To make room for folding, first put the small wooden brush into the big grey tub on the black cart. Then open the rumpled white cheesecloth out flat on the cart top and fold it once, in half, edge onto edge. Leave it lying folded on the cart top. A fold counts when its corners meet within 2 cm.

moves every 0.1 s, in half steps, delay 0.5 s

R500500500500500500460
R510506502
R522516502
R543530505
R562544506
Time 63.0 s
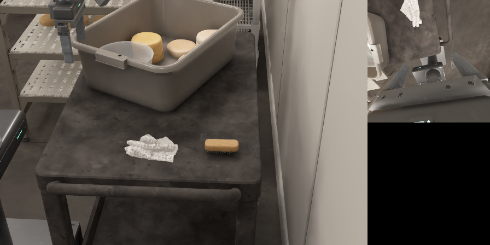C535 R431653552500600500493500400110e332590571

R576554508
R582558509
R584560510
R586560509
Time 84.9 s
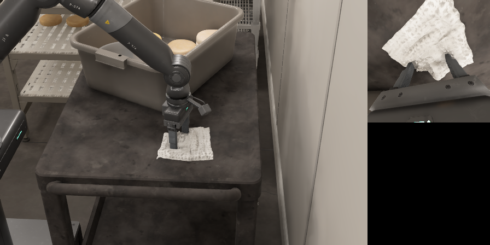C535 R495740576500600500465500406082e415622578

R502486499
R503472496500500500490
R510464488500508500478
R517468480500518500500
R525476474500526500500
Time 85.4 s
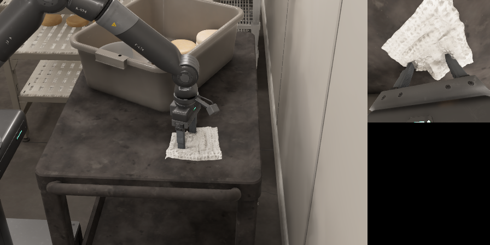C535 R497740576500600500465500406082e415623578

R529482469500532500500
R530486466500534500500
R531484468500532500500
R527486470500528500500
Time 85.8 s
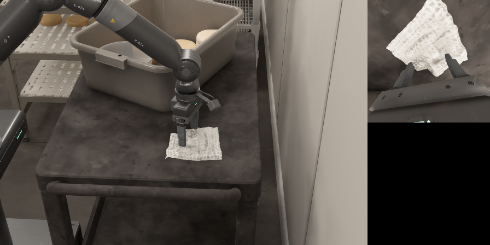C535 R499734574500600500459500409078e414622577

R522490477500524500500
R511494487500514500500
hold
hold
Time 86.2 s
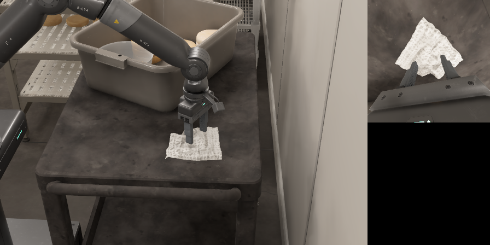C535 R506730567500600500439500421060e417625576

R503514501499508498490
R508528503499514498500
R509538504500514500500
R507538501500512500500
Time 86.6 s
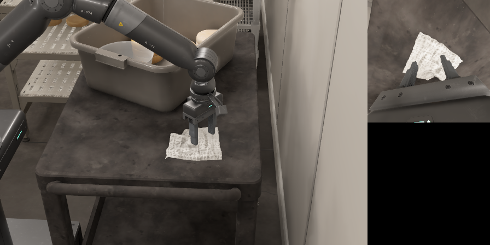C535 R509729564500600500430500428060e419627575

R504536500
R503528496500502500500
R506516477
R510506454
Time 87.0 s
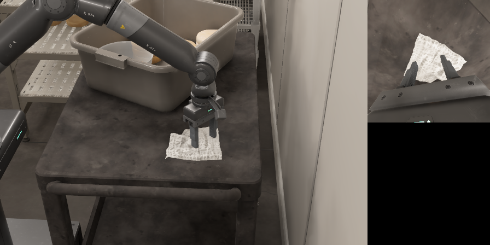C535 R510734564500600500425500434051e421629576

R517500433
R520500422
R520502426
R514500445
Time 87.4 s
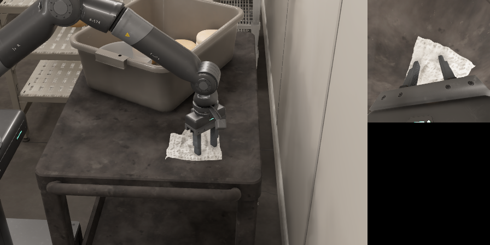C535 R511740563500600500423500436050e424633576

R508500471
R502500490
hold
hold
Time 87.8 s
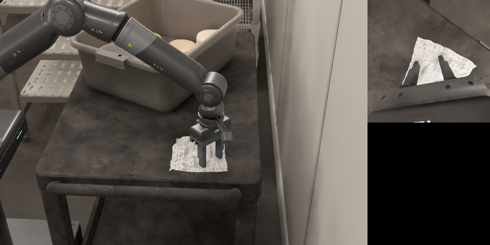C535 R515740548500600500423500436050e427637568

R523500509
R542500516
R551502521
R546500519
R530500514
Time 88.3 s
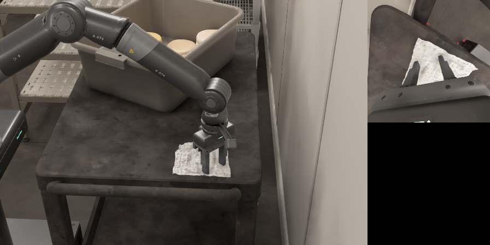C535 R516740544500600500423500436050e427638566

hold
hold
hold
R498482501500510500500
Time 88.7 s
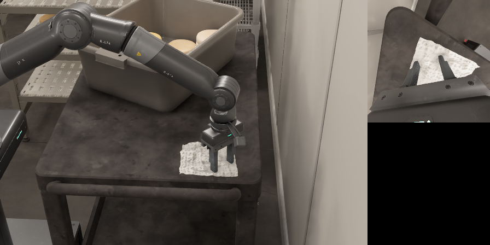C535 R524740547500600500423500436050e433647566

R496466505500520500497
R486462516500530500500
R473472530500534500500
R465484541500536500500
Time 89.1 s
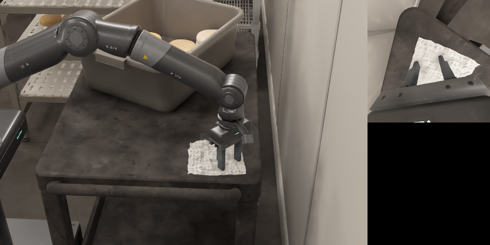C535 R527740548500600500423500436050e433648567

R460492544500538500500
R459496546500538500500
R459494546500538500500
R459498546500538500500
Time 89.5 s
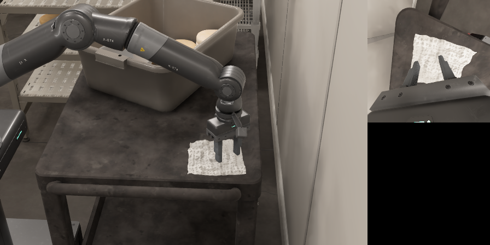C535 R523734552500600500412500453048e430642570

R460502541500538500500e476476544
R473516530500532500500
R484530517500524500500
R495536507500518500500
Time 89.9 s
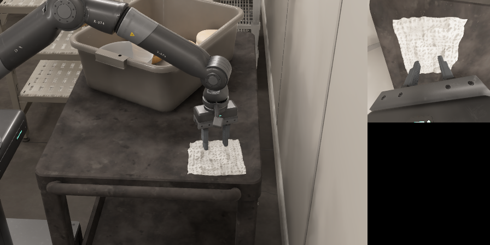C535 R515732561500600500402500479047e424634579

R497532504501514502517
R496522502501512502500
R492506502500510500500
R489502506500510500500
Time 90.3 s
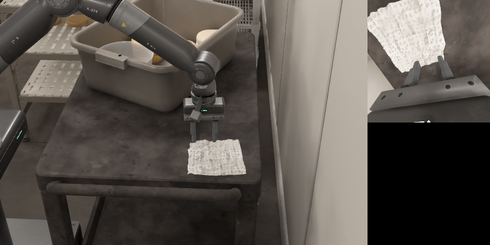C535 R509736568501600500400501503047e421631586

R491502505500510500500
hold
hold
hold
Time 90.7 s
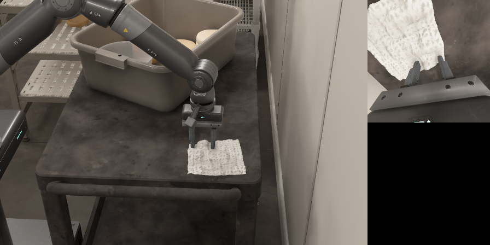C535 R508740568500600500401500512053e422632587

R499486498500488500500
R503472496500476500490
R506470490500468500490
R510478486500466500461
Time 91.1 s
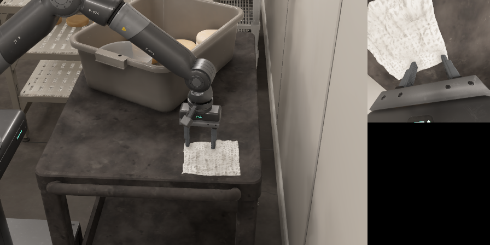C535 R507740569500600500401500517063e421632588

R515486481500464500500
R517492476500464500500
R518496475500464500500
R518496475500464500500
R518498475500462500500
